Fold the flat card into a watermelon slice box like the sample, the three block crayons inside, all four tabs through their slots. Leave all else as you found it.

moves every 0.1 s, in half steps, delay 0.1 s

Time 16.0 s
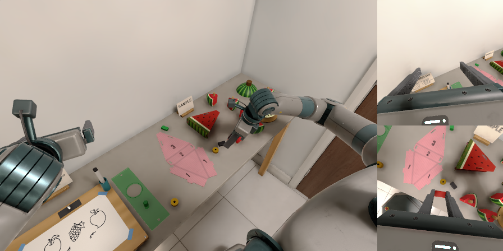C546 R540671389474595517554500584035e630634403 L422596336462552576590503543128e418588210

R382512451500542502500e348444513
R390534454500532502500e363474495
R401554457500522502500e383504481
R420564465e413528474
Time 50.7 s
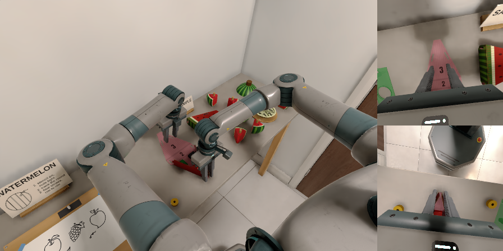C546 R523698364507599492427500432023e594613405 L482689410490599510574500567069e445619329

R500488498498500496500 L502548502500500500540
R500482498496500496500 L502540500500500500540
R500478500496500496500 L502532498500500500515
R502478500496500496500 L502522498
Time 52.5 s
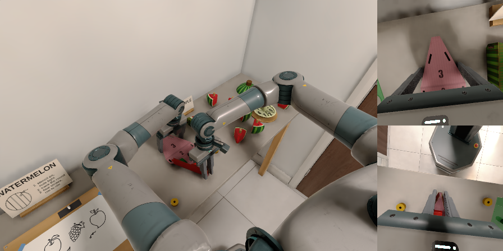C546 R523693364511599488427500432023e592611405 L482698410491599510574500567115e446624329

hold
R502500498500500502500
R502504498502500504500 L502494500500500500497
R502510498 L502488498
R502514498505500506500 L504478498
R502518498505500506500 L504470496498500498500
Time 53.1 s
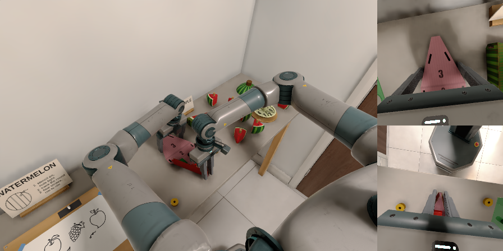C546 R523695364510599490427500432023e593611405 L482697410491599510574500567115e446623329

R502518498505500506500 L507462493
R502518500505500506500 L511456491
R502512500 L515452486
L520450480498500498500
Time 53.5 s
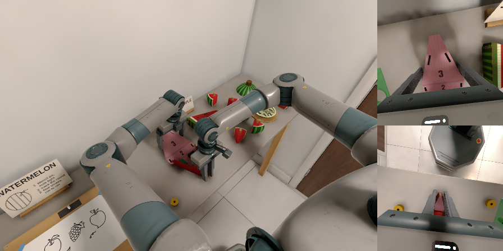C546 R523698364507599493427500432023e593613405 L483691409491599509574500567114e445620329

L523450475
L529450471498500496497
L532456466
L534460464498500496500
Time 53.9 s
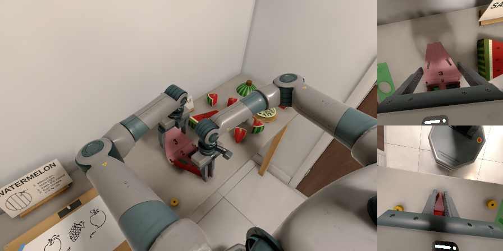C546 R523698364507599492427500432023e594613405 L486683405492599509574500567114e444617329

L536466462
L536472460498500496497
L536478460
L534484462496498496497
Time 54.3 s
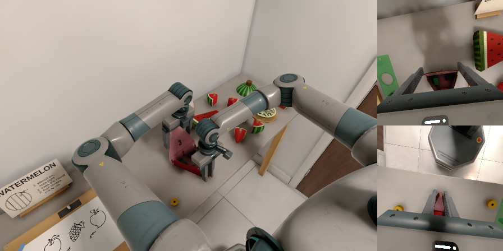C546 R523698364507599492427500432023e594613405 L492678399494599508574500567111e443616328

L532490464493498495497
L531492468491500493497
R502498498 L527496473489500491497
L520498482
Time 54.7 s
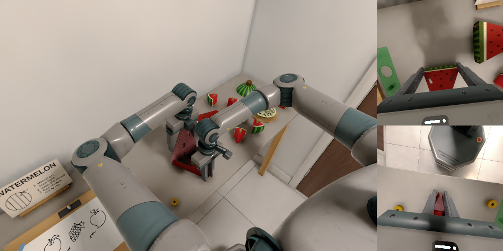C546 R523698364506600492427500432023e594613405 L496677394497600504574500567105e443616328

hold
hold
L502498496500500498500
hold
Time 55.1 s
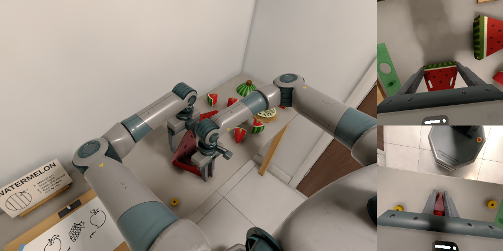C546 R523698364507600493427500432023e594613405 L498677393498600502574500567105e443617328

hold
hold
R502498498500500500505 L502498498500500500460
L502498498500500500460
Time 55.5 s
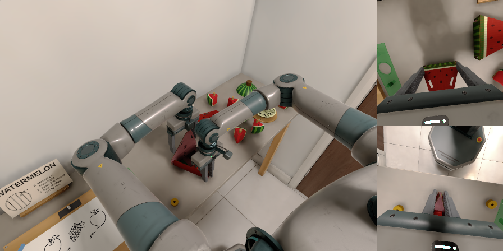C546 R523698364507599493427500432023e594613405 L497677393499600502574500567097e443617328

L502498498500500500460
L502498498500500500460
L502498498500500500460
L502498500500500500472
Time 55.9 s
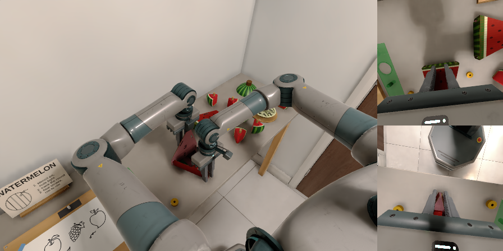C546 R523698364507599492427500432023e594613405 L497677393499600502574500567017e443617328

hold
hold
L502498498498500498500
L502500498491500493500
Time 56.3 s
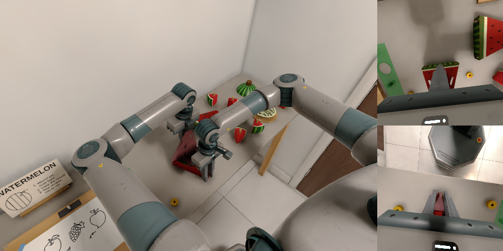C546 R523698364507599492427500432023e594613405 L497677393499600502574500567000e443617328

L500502498484500486500
L500506500475500477500
L498508500471500473500
R500498500 L498510502471500471500
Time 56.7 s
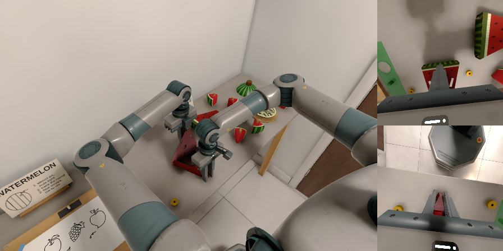C546 R523698364507599492427500432023e594613405 L497678393509599490574500567000e444618329

L498512502473500475500
L498524502482500484500
L496536504
L494544505
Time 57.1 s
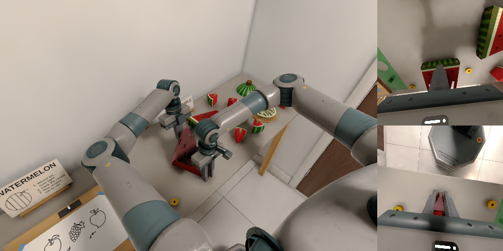C546 R523698364507599492427500432023e594613405 L496682394519596479574500567000e447621331

L494546505
L496542504
L498536502
L502524498
